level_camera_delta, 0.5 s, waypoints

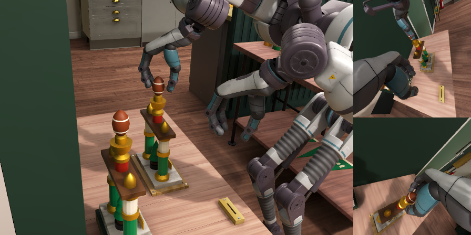R -25 383 928, 0 100 0, -87 0 50, 45, tips 21 25 154, 34 90 155, 9 91 154. L 157 403 713, 0 100 1, 86 0 -51, 37, tips 21 -29 153, 33 -87 154, 9 -87 155. Base. Camera 698, 3 47 88, 100 -6 0

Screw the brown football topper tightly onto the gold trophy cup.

R499455510500467501508t500496500i500504500m500504500 L500499500500500500501t500500500m500500500 B500500500
